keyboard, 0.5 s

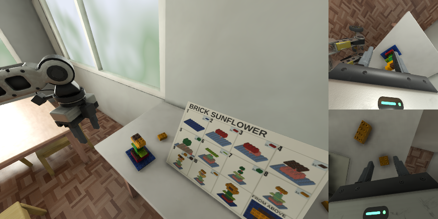R 580 450 139, 6 93 37, 98 0 -18, 56. L -252 289 284, 0 100 1, 16 -1 99, 55. Base. Camera 1258, 0 57 83, 100 0 0

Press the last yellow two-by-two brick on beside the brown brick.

R> f18
